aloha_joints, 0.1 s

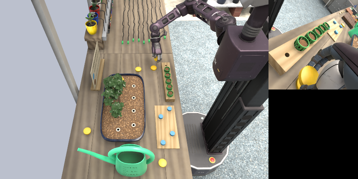R joints 67 74 -95 92 123 -62 -100, 371 -307 83, 1 -1 -100, -18 98 -1, 35, tips 13 15 104, 20 61 105, 5 63 106, -8 35 48, -18 34 43. Torso joints 721. Base. Camera 533 683 1060, 0 -60 -80, -100 1 -1
[1.165, 1.290, -1.659, 1.611, 2.144, -1.088, -1.738, 0.43, 0.013, 0.015, 0.104, 0.020, 0.061, 0.105, 0.005, 0.063, 0.106, -0.008, 0.035, 0.048, -0.018, 0.034, 0.043, 0.721, 0.000, 0.000, 0.000]

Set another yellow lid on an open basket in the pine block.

[1.246, 1.279, -1.711, 1.781, 2.077, -1.181, -1.757, 0.25, 0.014, 0.031, 0.101, 0.019, 0.053, 0.104, 0.005, 0.053, 0.103, -0.008, 0.034, 0.048, -0.018, 0.034, 0.043, 0.721, 0.000, 0.000, 0.000]
